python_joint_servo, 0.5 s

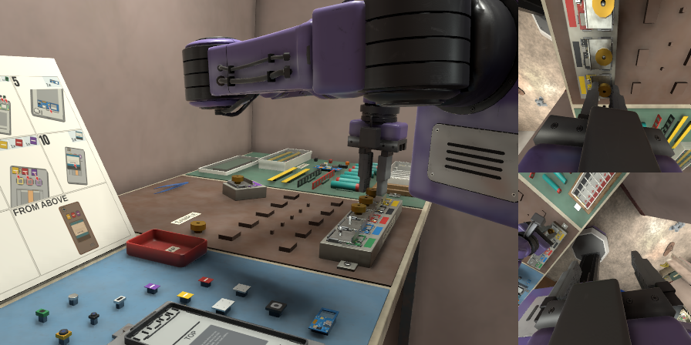R joints 151 68 69 122 1 -139 109, 338 -258 308, 0 0 -100, 0 -100 0, 94. L joints 83 18 92 109 -59 -113 -118, 376 -29 50, 0 0 -100, 91 41 0, 23. Torso joints 688. Base. Camera -241 587 252, 84 -50 -21, -50 -86 3
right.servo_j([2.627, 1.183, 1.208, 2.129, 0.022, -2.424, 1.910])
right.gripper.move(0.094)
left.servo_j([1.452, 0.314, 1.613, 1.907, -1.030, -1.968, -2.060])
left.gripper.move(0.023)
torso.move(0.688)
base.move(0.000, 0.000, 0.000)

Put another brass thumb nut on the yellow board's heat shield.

left.servo_j([1.453, 0.315, 1.612, 1.908, -1.029, -1.968, -2.057])
left.gripper.move(0.034)
